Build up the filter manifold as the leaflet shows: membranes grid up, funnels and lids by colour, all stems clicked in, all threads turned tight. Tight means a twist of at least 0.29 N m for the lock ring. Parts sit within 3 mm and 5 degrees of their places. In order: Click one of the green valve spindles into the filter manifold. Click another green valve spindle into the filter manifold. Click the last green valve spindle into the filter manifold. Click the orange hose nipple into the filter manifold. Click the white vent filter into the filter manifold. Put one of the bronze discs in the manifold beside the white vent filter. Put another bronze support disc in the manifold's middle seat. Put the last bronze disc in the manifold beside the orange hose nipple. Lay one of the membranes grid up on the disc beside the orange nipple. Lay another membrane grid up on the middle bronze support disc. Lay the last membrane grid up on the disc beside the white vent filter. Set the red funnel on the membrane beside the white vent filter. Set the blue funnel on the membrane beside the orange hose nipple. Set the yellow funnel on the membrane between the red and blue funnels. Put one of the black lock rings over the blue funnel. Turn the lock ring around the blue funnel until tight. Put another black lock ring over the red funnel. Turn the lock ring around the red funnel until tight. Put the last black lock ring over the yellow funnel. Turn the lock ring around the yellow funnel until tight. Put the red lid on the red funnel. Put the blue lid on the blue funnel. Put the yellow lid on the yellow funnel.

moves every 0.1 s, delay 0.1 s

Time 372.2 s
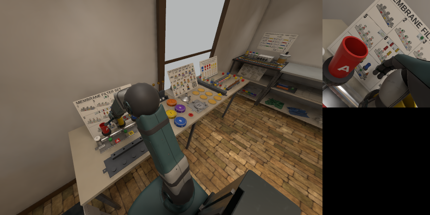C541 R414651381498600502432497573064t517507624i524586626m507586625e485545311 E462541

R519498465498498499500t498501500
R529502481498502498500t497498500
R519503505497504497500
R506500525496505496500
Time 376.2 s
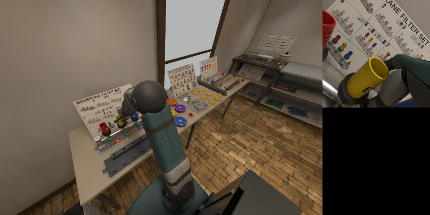C541 R427651391492599511441487580063t512507625i524584625m506586625e490544312 E462541

R482503476496494496500i500501500
R475503485494494495500t507503500
R470502495495495496500t507506500
R475500492496495497500t505508500
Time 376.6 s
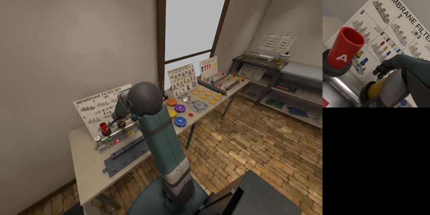C541 R418652383497600504434495575068t515502624i524585625m506586625e487544310 E462541

R488498473497495498500t502509500
R508497462498496498500t499503500
R526499470498500499500t498499500
R527502491497503498500t497498500
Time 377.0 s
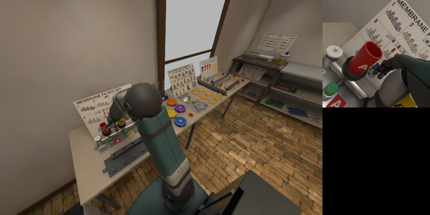C541 R417651372500600501429499571060t517510624i524586625m506586625e487543307 E462541

R513502514496504497500t498498500
R509500528496506496500
R524500535497509498500
R533500530499509499500m497494500
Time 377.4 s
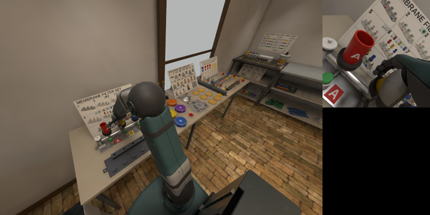C541 R424651377503600496435505576066t515508624i524586625m508593625e490542307 E462541

R523501516m498490500
Ri498492500
R504501500i499491500m500499500
Ri499490500m500501500
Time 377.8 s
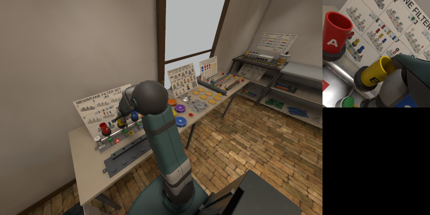C541 R430651383504600495440506579065t515508624i524591625m506584625e491542310 E462541

R509501497501501501500i499490501
R521502493503503502500i498489501
R524502499505504504500i498487501m501501500
R512500517508504506500i499485500
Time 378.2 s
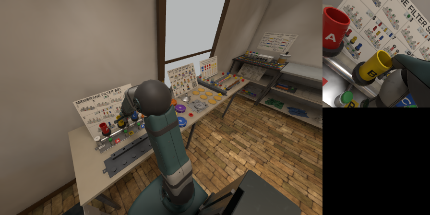C541 R435651383501600498442503581065t515508624i523591625m506585625e493541308 E462541

R491498530510502506500
R472500525508498505500i501503500
R468500507506495503500i501507500
R480500486503495502500i501507500
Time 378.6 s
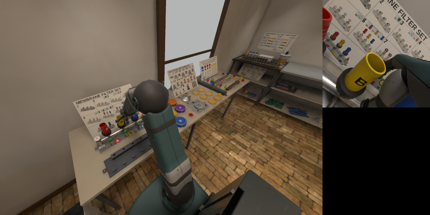C541 R429651392493599509443489581060t515508624i523580625m507586625e491543312 E462541

R487501475499495500500
R483504477496494496500t506501501
R476504487495494494500t508504501
R472502496495495496500t509507501
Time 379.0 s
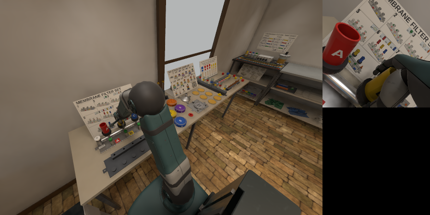C541 R421651383495600507435492576068t511502624i524585625m507586625e489543310 E462541

R476500492496496497500t506509501
R489498473497495497500t503509500
R508497462497496498500t499503500
R526499471498500498500t497499500
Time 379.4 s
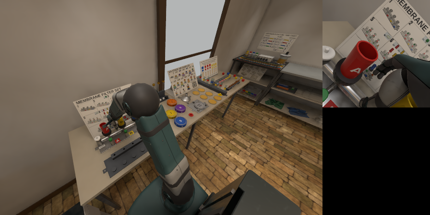C541 R415651375499600501430499571060t519510625i524585625m507586625e485544309 E462541

R528502491498503498500t497497500
R514501514496504497500
R508499528496506496500t499499500
R523500535497508498500
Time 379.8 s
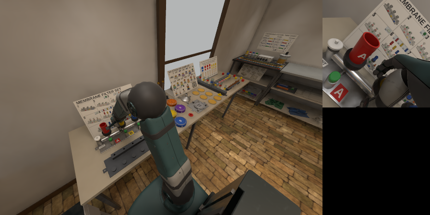C541 R422651374503600497433504574063t516508624i524585625m510587625e490541306 E462541

R539500529500510500500m497497500
R543501511503508502500m496491500
R536503506505507504500t500496500i497496501m497496500
R518502517508505506500i498493501m499502500
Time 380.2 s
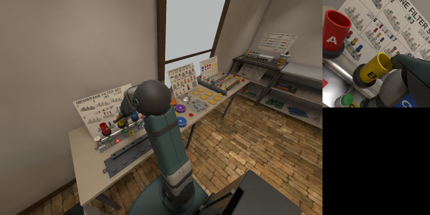C541 R435651382502600498441503581067t515508625i524594624m506586625e493541307 E462541

R495498524508501505500
R482501509503495500500i501500500m501503500
R476503489499491496500i501501500
R474502480498489495500
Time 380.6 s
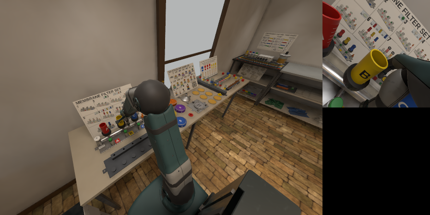C541 R431651387498600505440495580069t515505625i523588625m506589625e492542310 E462541

R478503483500488494500
R487502490504487494500
R495500496507486493500
R498499497508485493500
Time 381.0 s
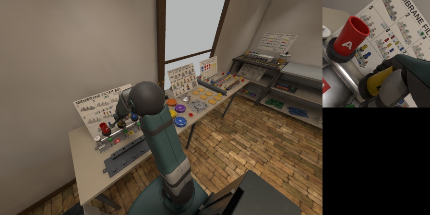C541 R425652382507599508426500567070t515504625i524589625m506589625e489543310 E462541

R498500497509485493500
R499501497510485494500
R499501497510485494500t500504500i500495500m500495500
R499501498511485494500
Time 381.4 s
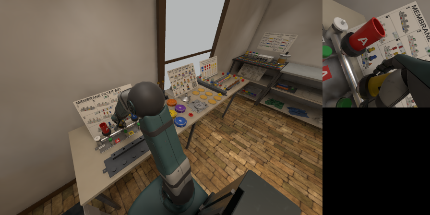C541 R424652382513596524413500549069t515504625i524589625m506589625e488543309 E462541

R500501498509488496500t500504500i500495500m500495500
R500501499505494498500t500504500i500495500m500495500
Rt499504500i500495500m500495500
Rt499504500i500495500m500495500
